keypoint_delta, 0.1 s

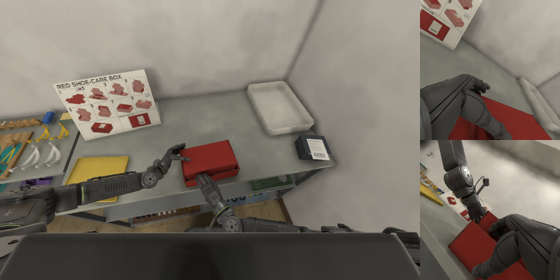R -36 643 198, -39 70 59, -39 -71 59, 70, tips 13 -2 104, 17 80 105, 3 80 105, -11 78 102, -23 80 90. L -110 611 345, 93 21 31, 35 -21 -91, 81, tips 14 10 103, 18 -88 105, 3 -90 105, -10 -90 102, -24 -89 85. Base. Head 0 56. Camera 713, 0 83 56, 100 0 0

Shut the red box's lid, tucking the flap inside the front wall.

R500500500499498503503505498t500499500i500500500m500500500r499506500l500501500 L502502499500500500499500500t495501500i500499499m500500500r500500500l497504502 B500500500 E501500
